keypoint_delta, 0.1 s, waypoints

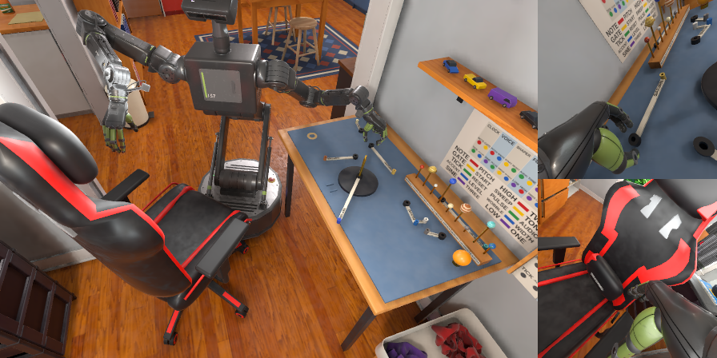R -522 694 833, 0 100 0, -13 0 -99, 96, tips 15 -12 123, 21 106 124, 4 106 125, -13 107 122, -28 104 102. L 463 860 1014, -2 100 -7, -95 0 32, 36, tips 15 -21 124, 24 -73 125, 6 -72 125, -10 -40 66, -21 -39 59. Base. Camera 1604, 0 74 67, 100 1 0

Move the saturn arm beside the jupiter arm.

R500500499500499502501500502t500500500 L500509501505499498496499501t500500500i500500500m500500500r500500500l501500499 B500500500
